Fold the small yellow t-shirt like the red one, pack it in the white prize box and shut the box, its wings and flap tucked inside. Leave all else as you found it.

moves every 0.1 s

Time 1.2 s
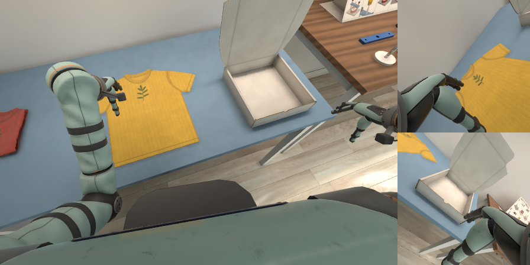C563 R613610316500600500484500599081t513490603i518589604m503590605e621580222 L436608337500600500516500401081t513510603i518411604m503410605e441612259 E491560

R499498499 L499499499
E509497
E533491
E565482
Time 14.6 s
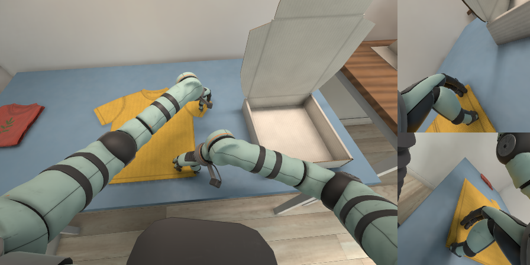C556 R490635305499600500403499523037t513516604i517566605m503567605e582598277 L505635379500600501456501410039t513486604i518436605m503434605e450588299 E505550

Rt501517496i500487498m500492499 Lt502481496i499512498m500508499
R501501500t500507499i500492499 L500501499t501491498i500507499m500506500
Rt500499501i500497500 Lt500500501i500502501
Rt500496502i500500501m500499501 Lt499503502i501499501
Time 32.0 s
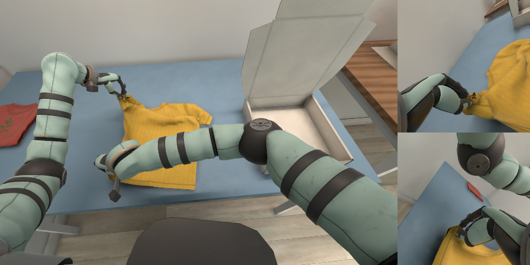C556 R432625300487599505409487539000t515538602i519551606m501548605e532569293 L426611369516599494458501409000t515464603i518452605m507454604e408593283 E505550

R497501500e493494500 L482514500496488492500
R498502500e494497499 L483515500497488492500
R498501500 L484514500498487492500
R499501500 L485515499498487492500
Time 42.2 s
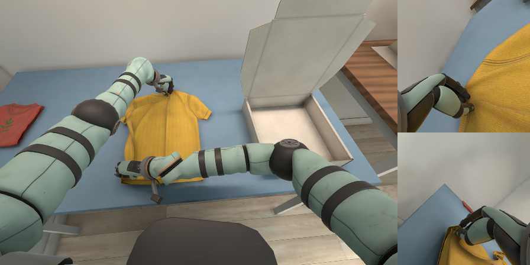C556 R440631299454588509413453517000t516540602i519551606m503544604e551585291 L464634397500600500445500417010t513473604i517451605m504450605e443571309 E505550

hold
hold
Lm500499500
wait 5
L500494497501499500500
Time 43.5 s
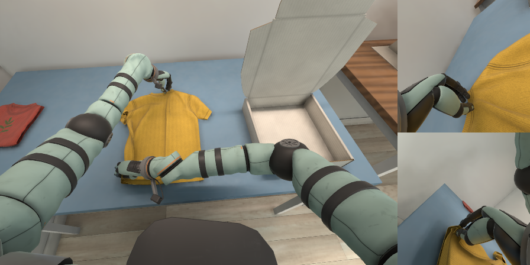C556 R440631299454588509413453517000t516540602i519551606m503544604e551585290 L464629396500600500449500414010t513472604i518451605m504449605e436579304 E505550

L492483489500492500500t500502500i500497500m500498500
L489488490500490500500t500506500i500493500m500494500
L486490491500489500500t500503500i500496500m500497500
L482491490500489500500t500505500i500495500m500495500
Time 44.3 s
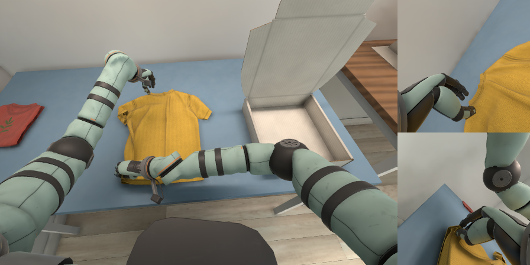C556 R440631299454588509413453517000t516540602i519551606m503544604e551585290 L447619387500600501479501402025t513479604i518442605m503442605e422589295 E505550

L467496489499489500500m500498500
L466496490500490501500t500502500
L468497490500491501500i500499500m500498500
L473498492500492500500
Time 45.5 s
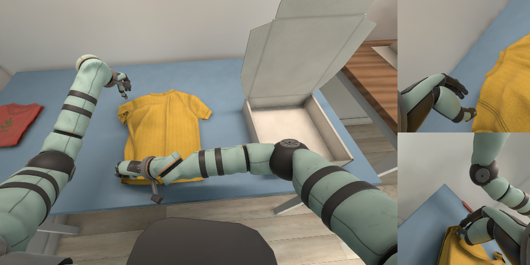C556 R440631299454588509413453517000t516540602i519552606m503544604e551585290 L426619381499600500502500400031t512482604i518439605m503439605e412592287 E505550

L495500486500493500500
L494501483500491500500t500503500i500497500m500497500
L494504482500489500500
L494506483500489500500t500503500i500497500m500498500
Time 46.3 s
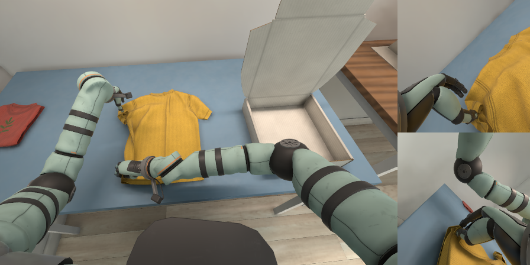C556 R440631299454588509413453517000t516540602i519552606m503544604e551585290 L422625369500600500530500405039t512486604i518435605m503434605e412600278 E505550

L499514494500496501500
L500514496500497500500
L501511497500498500500
L501508498
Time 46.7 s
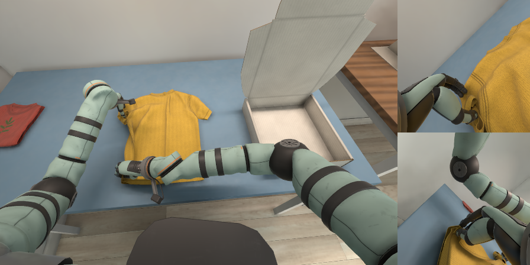C556 R440631299454588509413453517000t516540602i519552606m503544604e551585290 L421632368500600500534500406039t512486604i518435605m503434605e412602275 E505550

L501504499
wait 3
Lt501498500
Lt501494499i500503500m500502500
Lt501490499i500506500m500503500
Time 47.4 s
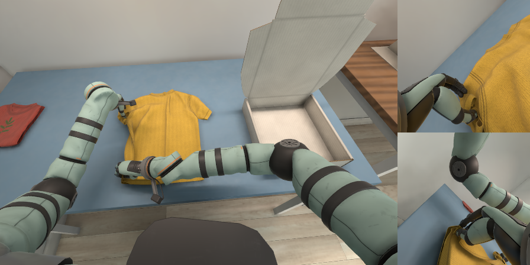C556 R440631299454588509413453517000t516540602i519552606m503544604e551585290 L421633368499600500534500406038t513485604i518435605m503434605e412602275 E505550

Lt501490499
Li500505500m500503500
Lt500494499i500504499m500504499
Lt500495499i500504499m500504499
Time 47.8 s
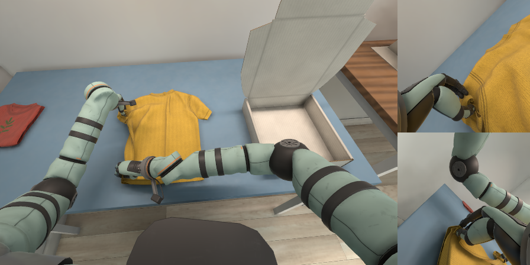C556 R440631299454588509413453517000t516540602i519552606m503544604e551585290 L421632368499600500534500406023t514475603i518442605m503438605e412602275 E505550

Li500504499m500504499
Lt500497500i500503500m500503500
Lt500498500
Lt500498500i500502500m500502500
Lt500497500i500502500m500502500
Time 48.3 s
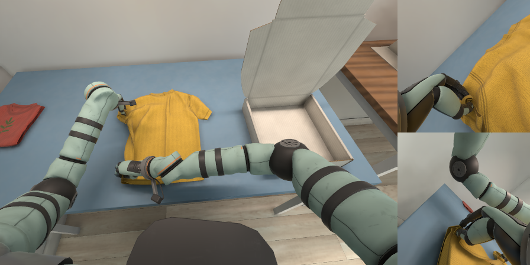C556 R440631299454588509413453517000t516540602i519552606m503544604e551585290 L421632368499600500534500406014t514471603i518446604m503443604e412602275 E505550

Li500503500m500503500
hold
Lt500497499i500503500m500503500
hold
Lt500497499i500502500m500502500
Li500502500m500502500
hold
Lt500498500
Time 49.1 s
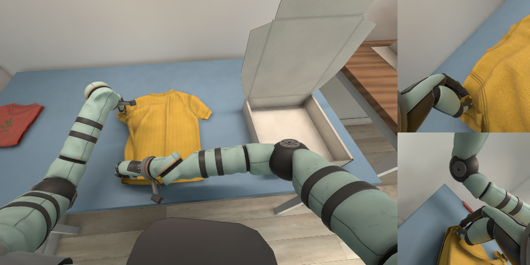C556 R440631299454588509413453517000t516540602i519552606m503544604e551585290 L421632368499600500534500406005t514466602i518450604m503448604e412602275 E505550

Li500502499m500501500
Lm500501500
Lt500498500m500502500
R501498499 L500495499i500502500
R501497500 L501490499500501500500
R502496500 L501485499500503500500t500497499i500503499
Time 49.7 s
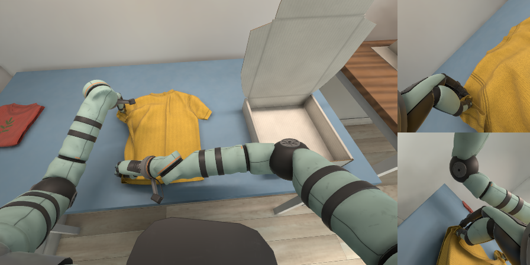C556 R440631299454588509413453517000t516540602i519552606m503544604e551585291 L422630368499600500532500405002t514465603i518451604m504450604e412602275 E505550

R502495499 L502480500500504500500m500502500
R502495499 L503476501500505500500i500503499
R503495500 L504475502500506500500
R504495500 L506476502500507500500
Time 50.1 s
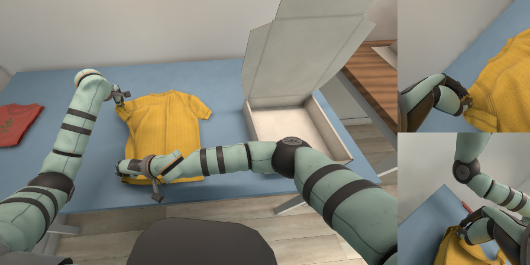C556 R441629300454588509413453517000t516540602i519552606m503544604e552584291 L423621369500600500524500403001t514465602i518451604m504451605e411600278 E505550

R504495500500500499500 L508477502500508500500t500497499i499504499
R505495499 L512478503500508500500
R506495499500500499500 L517479503500508500500t500496499
R506495499500500499500 L522481503500509500500
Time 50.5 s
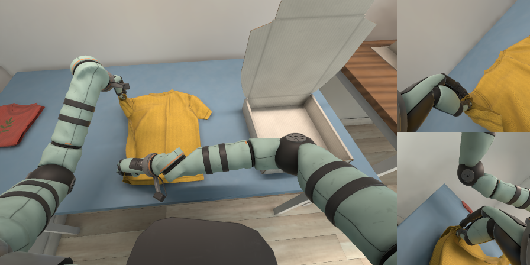C556 R443628300456589509413455518000t516540602i519552606m503544604e554582293 L428612371499600500512500401001t514465603i517452604m504451605e412597282 E505550

R507496499500500498500 L525484503500509500500
R507497499 L525489503500509499500
R506497500500500499500 L524495502500508499500
R506498500500500499500 L524499502500507500500
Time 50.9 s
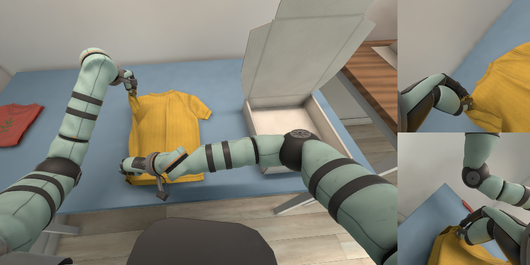C556 R445627300457590509412457518000t516540602i519552606m503544604e556580294 L439609372500600500499500400001t514465603i517452604m503451605e415595286 E505550

R507499499500500499500 L525502501500507500500
R507500499499500499500 L526504501501508500500
R507500500499500498500 L526505502501508500500
R507500500 L525507501500507500500
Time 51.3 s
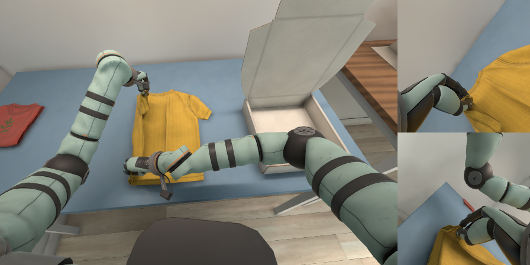C556 R448628300459591508411459518000t516540602i519552606m503544604e558579295 L450612374499600500488500401001t514465603i517452604m503451605e419596288 E505550

R506500499 L524508501500507500500
R506500499500499499500 L522509501500507500500
R506500499500499498500 L521510500500506499500
R505501499 L519513500500505499500
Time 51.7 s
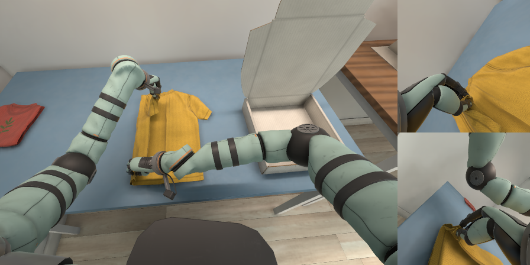C556 R450628300461592507410460517000t516540602i519552606m503544604e559578295 L459617374500600499478499402001t514465603i517452604m503451605e423596289 E505550

R505502499500500499500 L518515500501504500500
R505502499500500498500 L516516500501504500500
R505502499 L514517500500504500500
R504502499500500499500 L512515500500503500500
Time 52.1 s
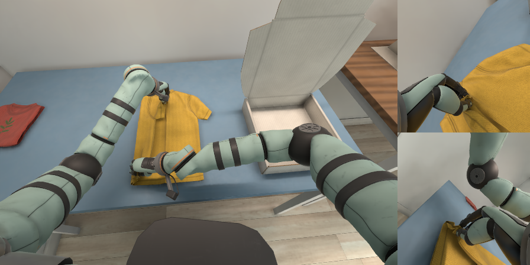C556 R452630300463593507409462517000t516540602i519552606m503544604e560577296 L466625375500600500472499404001t514465603i517452604m503451605e426597289 E505550

R503501499 L509511499500502500500
L505506499500502500500
hold
hold
hold
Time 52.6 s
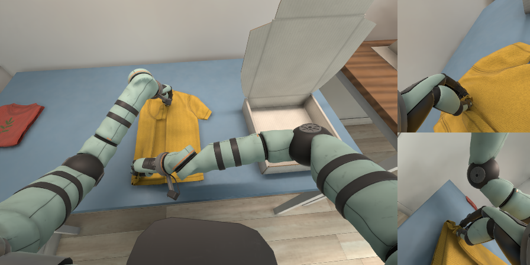C556 R453631300463593507409462518000t516540602i519552606m503544604e560577296 L467628375500600500470500404001t514465603i517452604m503451605e428598289 E505550

hold
R501501499499499494500e490481509 L503503499501501500500
R502503498498498489500 L504508500501502500500
R503502499498498488500 L503507501500502500500
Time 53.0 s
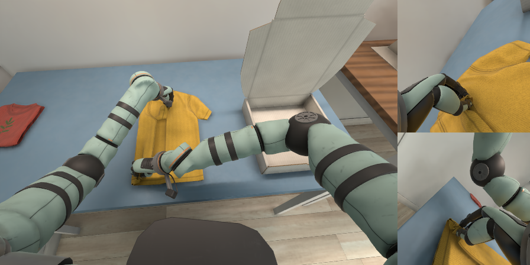C556 R453632300473596505405472516000t516540602i519552606m503544604e557571299 L468631376500600500469500405001t514465603i517452604m503451605e428598288 E505550

R503500499498498490500t503530480 L503503500500502500500
R504499498499499493500t501522487i497476489m501494496 L502500500
R505498498t498505498i498488496m501500500 L502499500
R505498498499500498500t497489502i499499499m501507501 Lt500499500i500502500
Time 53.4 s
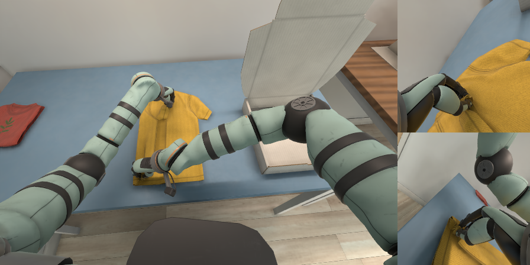C556 R455632300481598503403481516000t516538603i519552606m503545604e552563301 L469631376500600500467500405001t514465603i517452604m503451605e429598289 E505550

R504499498i498497499m501505501 L502498499t499505501i501499500m500498500
R503499498500500499500t496484501i499503499m501510501 L502498500t499510502i501494501m500494501
R503498498500500498500t497490501i499501500m500505501 Lt499508502i501496501m500496501
R504498498t499491500i499507499m500510500 Lt500510501i500492501m500493501
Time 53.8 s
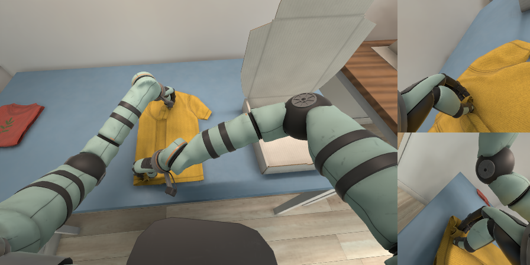C556 R456632299483599502403483516017t512524604i517552605m504554605e552561302 L469631376500600500467500405014t513473605i518447606m503447605e429597289 E505550

R504499498500500499500t500498500i500503500m500502500 L501497499t500504500i500498500m500498500
R504499498500500499500t501496500i500507500m500505500 Lt500507500i500494500m500494500
R503498498500500498500t501498500i501503500m500501500 Lt500501500i500500499m500499500
R503498498t501494500i500507500m500505500 L501498499t500506500i500494500m500494500
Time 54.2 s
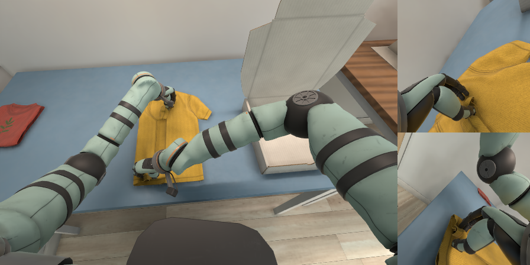C556 R458632299485599502402485516025t512521604i517558605m504558605e552559302 L469631376500600500467500405023t513478605i518443605m503443605e429597289 E505550

R503498498500500499500 Lt500506500i500495500m500495500
L501498499
R501499499 Lt500503500
hold
L501498499
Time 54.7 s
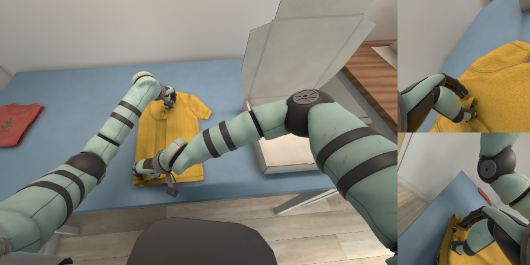C556 R458632299486599502402486516034t513516604i517563605m504562605e552559302 L470631376500600500467500405034t512484605i518438605m503438605e429597289 E505550

R501497499 L501497499
R502491499500500499500 L501491499500501500500
R503484499 L502483499500502500500
R506478499500500498500e500473505 L504477499500504500500
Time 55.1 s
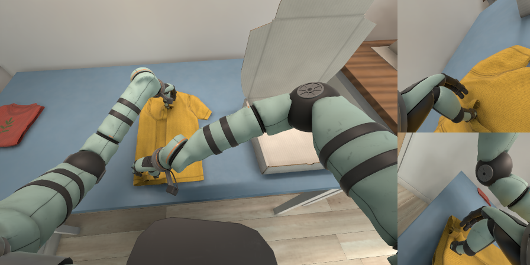C556 R459629299487599502402487516034t513516604i517563605m504562605e553556303 L470628376500600500466500406034t512484605i518438605m503438605e429597290 E505550

R510476498499500497500 L506475499500506500500
R515483499499500497500 L511482498500508500500
R519493500499500497500i500499500 L516492498500510500500t500499500m500501500
R526498501499500497500 L521497498500512500500
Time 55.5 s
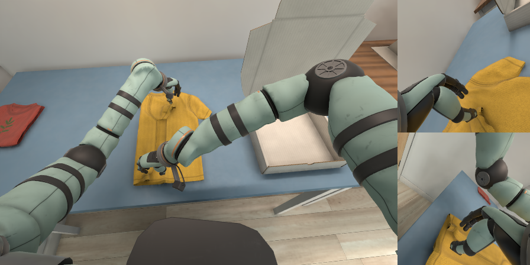C556 R466623299492600501402492516034t513516604i517562605m504562605e555545305 L475621376500600500453500412033t513484605i518438605m503438605e430594293 E505550

R532498502499500497500t500501500i500501500 L527498497500513500500i500501500
R536498502500500496500i501500500 L531498497500512500500
R538499502500499496500t499500500i500501500 L533498497500512500500t500499500m500501500
R537499501499499496500t500504500i500497500m500498500 L534498496500513500500
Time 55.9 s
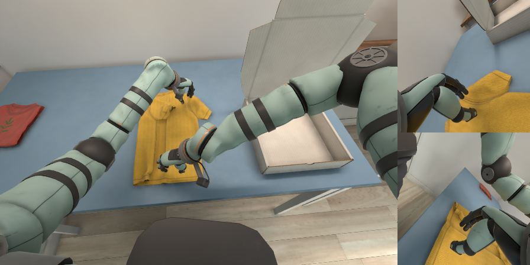C556 R480622300496600501401496516033t513517604i518563605m504562605e566541305 L487621376500600500439500421032t513483605i518439605m503439605e435591296 E505550

R535499501499500496500t500501500i500499500m500499500 L533498497500513500500
R530503501 L529502497500511500500
R525507500t500499500m500501500 L525505497501509500500
R518508499t500499500 L519506497501507499500
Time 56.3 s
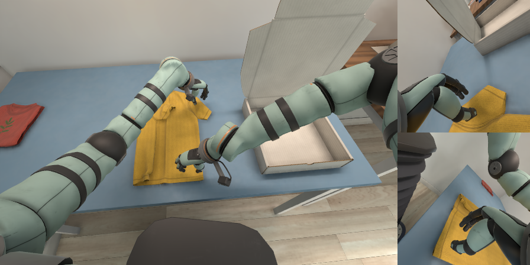C556 R493624301499600500401499516031t513518604i518562605m504561605e576538303 L500623375499600500426500433031t513482605i518439605m503439605e443588299 E505550

R512506499 L513506498500505499500
R506503499500500499500
L501499499
hold
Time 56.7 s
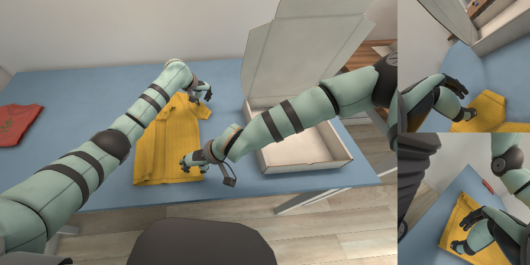C556 R496626301500600500401500516032t513517604i518562605m504562605e579539302 L503625375500600500423500436031t513482605i518439605m503439605e446587299 E505550

hold
R500499499
hold
L499499498
R499499499
hold
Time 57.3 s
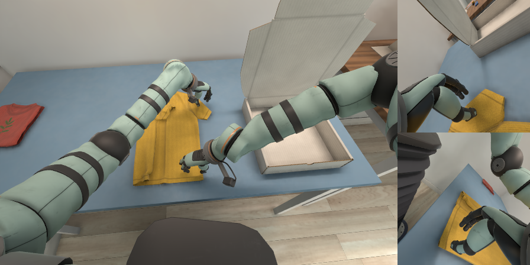C556 R496626301500600500401500516032t513517604i518562605m504562605e578539302 L503625374500600500423500436031t513482605i518439605m503439605e445588299 E505550

R500499499 L499498499
hold
hold
R501499499500503500500 L501498498
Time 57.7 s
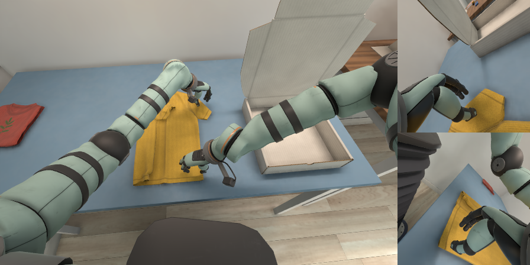C556 R496626301500600500401500516032t513517604i518562605m504562605e578539302 L503625374500600500423500436031t513482605i518439605m503439605e445588299 E505550

R501499499500506500500t500501500 L501499497
R502500499500509500500t500500501 L502500497
R502501499500512500500t500500501 L502501496
R503502500500515500500t500499500i500499500m500499500 L502502496
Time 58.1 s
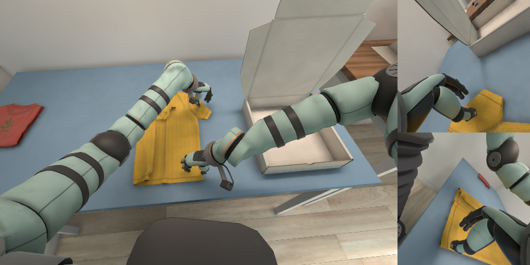C556 R497627301500600500404501529032t513517605i518562605m504562605e582545301 L504626374500600500423500436031t513482605i518439605m503439605e445588299 E505550

R503503500500516500500t500500499 L502503496e498498502
R502503499501516501500 L502504496
R502504499501516501500e504520495 L502504496
R502505500501516500500 L502505496
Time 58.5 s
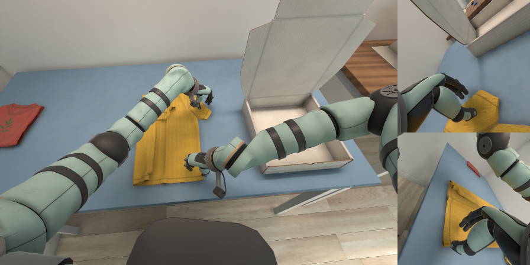C556 R498629302500600500413500549031t513517604i518561605m504561605e586555299 L504628373500600500423500436031t513482605i518439605m503439605e445589298 E505550

R501505499500515500500i500501500 L502505497
R501505499500514500500t500504500i500498500m500498500 L501506497
R501506499501512500500t500501500i500500501m500499500 L500506497
R501507499501509500500t500505500i500497500m500498500 L500507497
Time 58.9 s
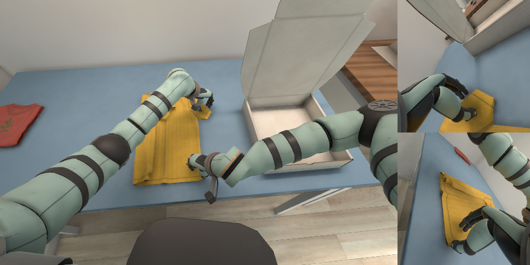C556 R499632302499600500427500568028t513519604i518560605m504560605e586563297 L505631372500600500423500436031t513482605i518439605m503439605e445590298 E505550

R500507499500506500500t500499500i500501500m500501500 L501507498
R500506499500503499500 L501505498
R500504499500502500500i500501500 L500503498
R500502499
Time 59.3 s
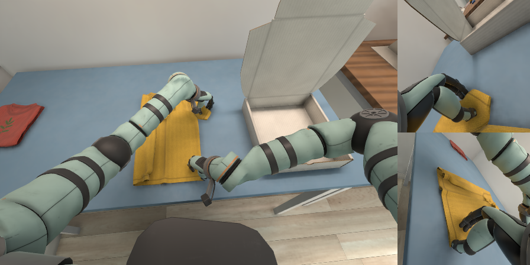C556 R499635302500600500431500573028t513519604i518560605m504560605e585566296 L506634371500600500423500436031t512482605i518439605m503439605e446590297 E505550

Ri500501500
R501501499500500499500t500498501
Rm499501501
R500501499 L500500499t501501500
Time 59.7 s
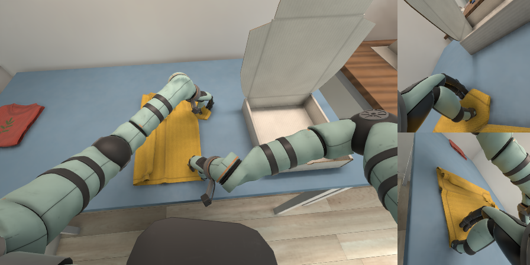C556 R499635302500600500432500573029t513519604i518560605m504560605e585567296 L505634372500600500423500436030t512482605i518439605m503439605e446590297 E505550

hold
Rt501500500i500499500m500499500 Lt501500500
Rt501505499 Lt501495499i500504499m500502499
Rt501509498i500496499m500497499 Lt501490498i499507499m500504499
Rt501513497i500493499m500496499 Lt502487498i499508499m500504499
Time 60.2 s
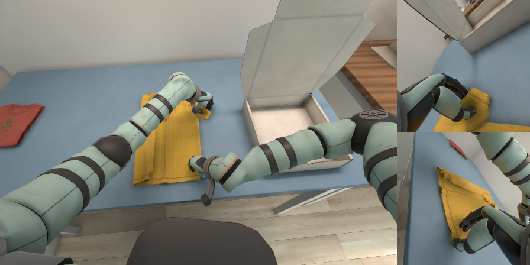C556 R499635302500600500432500573022t513524604i518558604m503558604e585567296 L506634371500600500423500436022t513477603i518443605m503442605e446590297 E505550

Li500506499m500504499
Rt500507498i500495499m500497500 Lt501492499i500505499m500503500
Rt500504499i500496499m500498500 Lt500495499i500504499m500504500
Rt500503500m500498500 Lt500495499i500504499
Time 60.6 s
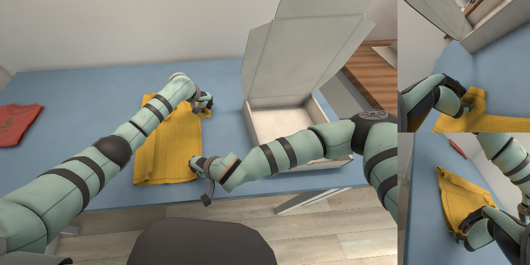C556 R499635302500600500432500573009t514532601i518553604m503555604e585567296 L506634371500600500423500436010t514469603i517449604m503445604e446590297 E505550

Ri500497500m500498500 Lm500504500
Rt500502500 Lt500495499i500503500
Rt500503499i500497500m500498500 Li500503500
Rm500498500 Li500504499m500502499
Ri500497499m500498500 Lt500495498i500504499m500503499
Rt500502500m500498500 Li500504499
hold
Ri500498500
Rt500502500i500498500m500498500 Lt500494499
